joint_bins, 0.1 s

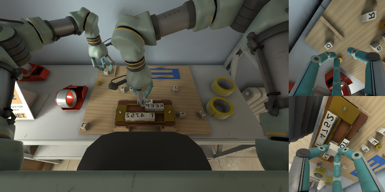R joints 111 7 -104 109 -98 96 -113, 373 8 1039, -7 -13 -99, 100 -1 -7, 18, tips 0 -32 145, 9 5 146, -7 5 147. L joints 97 29 -105 67 -110 98 -99, 615 229 981, 0 0 -100, -27 -96 0, 26, tips 0 39 147, 10 -6 147, -10 -6 147. Torso joints 398. Base. Head 0 54. Camera 100 3 1423, 58 0 -81, 0 -100 0

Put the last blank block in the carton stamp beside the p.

128 128 128 128 128 128 128 6 128 128 128 128 128 128 128 128 128 126 126 128 119 129 127 123 46 128 128 128 128 128 128 128 128 128 128 128 128 128 128 128
